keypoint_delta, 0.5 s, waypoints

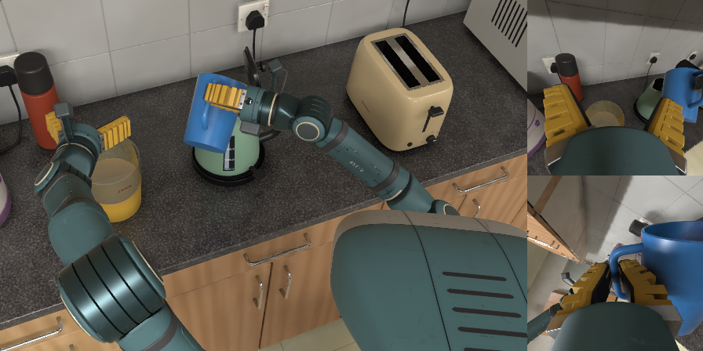R -40 875 860, -96 0 26, 15 82 55, 8. L -257 868 776, 2 26 97, 100 0 -2, 87. Camera 1219, 5 79 61, 100 -7 0

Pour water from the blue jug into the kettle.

R501497503502503505500496498 L498500500507502499498500502
